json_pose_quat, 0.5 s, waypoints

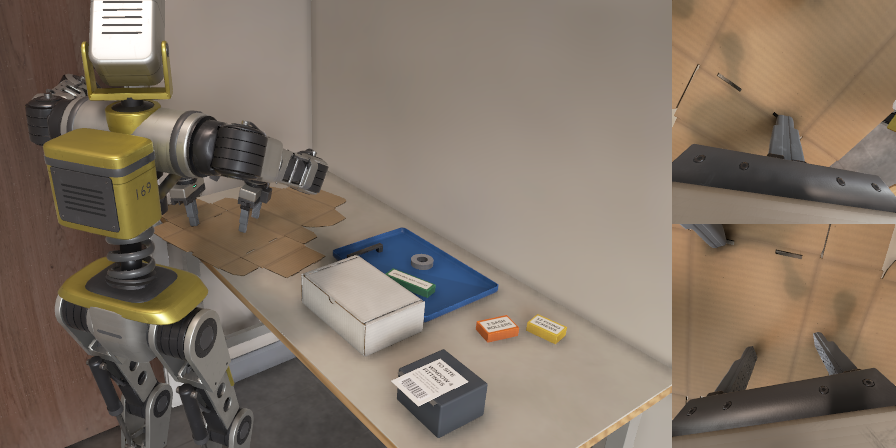R 491 24 17, -2 21 -98, 99 10 0, 80. L 430 165 16, 2 -10 -99, -99 -10 -1, 0. Base. Camera -962 -825 865, 82 33 -46, 38 -93 1
{"right": {"position": [0.491, 0.024, 0.017], "rotation": [0.079, -0.666, -0.739, -0.071], "gripper": 0.080}, "left": {"position": [0.430, 0.165, 0.016], "rotation": [0.031, 0.740, -0.670, 0.041], "gripper": 0.000}, "base": [0.000, 0.000, 0.000]}

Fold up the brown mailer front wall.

{"right": {"position": [0.492, 0.024, 0.015], "rotation": [0.079, -0.666, -0.738, -0.071]}, "left": {"position": [0.412, 0.162, 0.039], "rotation": [0.026, 0.703, -0.708, 0.058]}}
